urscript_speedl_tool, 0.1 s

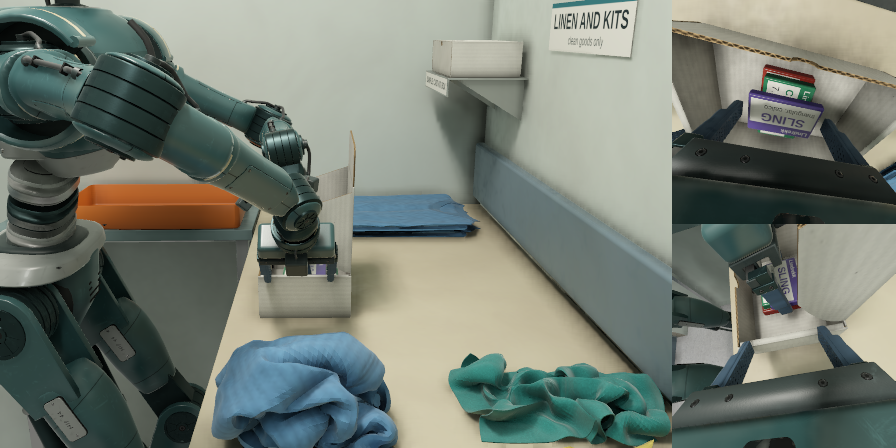R -58 374 979, -1 74 67, 100 -1 3, 90. L -52 398 1102, 18 98 0, -1 0 100, 109. Base. Camera 455, 0 28 96, 100 0 0

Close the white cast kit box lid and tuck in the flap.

speedl(in_tool([0.000, 0.000, 0.000, 0.00, 0.00, 0.00]), a=5) # right
rq_move(47) # right
speedl(in_tool([-0.009, 0.006, -0.264, 0.01, -0.02, 0.55]), a=5) # left
rq_move(2) # left
set_base([0.000, 0.000, 0.00])
